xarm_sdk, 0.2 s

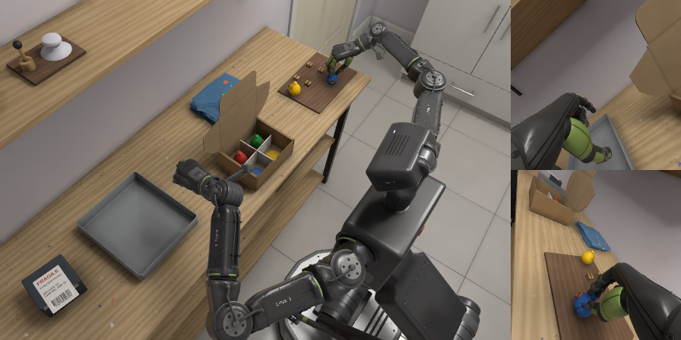R 495 -538 869, 18 16 -97, 68 69 24, 7, tips 15 33 124, 24 53 125, 7 57 126, -10 40 63, -21 39 57. L 528 253 999, 41 -4 -91, -90 11 -42, 49, tips 15 -3 124, 15 -90 125, 6 -43 74, -10 -40 66, -22 -39 60. Base. Camera -9 693 2015, 33 -47 -82, -80 -61 3
right.set_servo_cartesian([494.5, -537.8, 869.4, 166.1, 0.7, 135.3])
right.set_gripper_position(62)
right.move_thumb(14.8, 32.8, 124.4)
right.move_index(23.5, 53.2, 125.3)
right.move_middle(6.7, 56.6, 126.1)
right.move_ring(-10.1, 39.9, 63.2)
right.move_little(-21.1, 38.9, 56.8)
left.set_servo_cartesian([527.6, 253.4, 999.1, -155.4, 0.3, -96.8])
left.set_gripper_position(430)
left.move_thumb(15.0, -3.3, 124.2)
left.move_index(15.4, -90.4, 125.2)
left.move_middle(6.3, -43.3, 73.9)
left.move_ring(-10.1, -40.0, 65.8)
left.move_little(-21.5, -39.4, 59.8)
base.move(0.0, 0.0, 0.0)

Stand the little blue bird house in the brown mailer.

right.set_servo_cartesian([494.7, -537.9, 868.5, 166.1, 0.6, 135.3])
right.set_gripper_position(0)
right.move_thumb(15.1, 39.8, 122.7)
right.move_index(22.7, 50.6, 124.3)
right.move_middle(6.3, 51.3, 124.0)
right.move_ring(-10.1, 40.0, 60.8)
right.move_little(-21.1, 39.9, 55.2)
left.set_servo_cartesian([527.8, 253.3, 999.1, -155.4, 0.2, -96.8])
left.move_thumb(15.1, -3.3, 124.2)
left.move_index(15.3, -90.1, 125.9)
left.move_middle(6.3, -43.6, 73.6)
left.move_little(-21.1, -39.5, 59.2)
base.move(0.1, -0.1, 0.0)
